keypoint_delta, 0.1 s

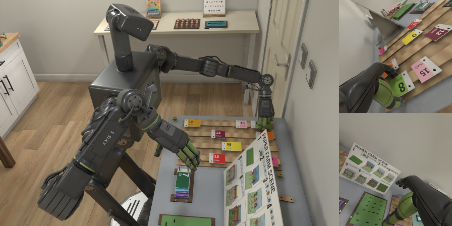R -27 649 602, 0 100 0, 96 0 -30, 96, tips 15 -12 123, 21 106 124, 4 106 125, -13 107 122, -28 104 102. L 391 1048 1170, 0 100 -1, 13 1 99, 57, tips 15 -10 124, 24 -81 125, 7 -82 125, -10 -41 65, -22 -39 59. Base. Camera 1069, -5 63 78, 100 7 0

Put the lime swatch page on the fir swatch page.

R500500500500500500500500500 L500501500498500483502500515t500494500i500502500m500502499r500500497l501500498
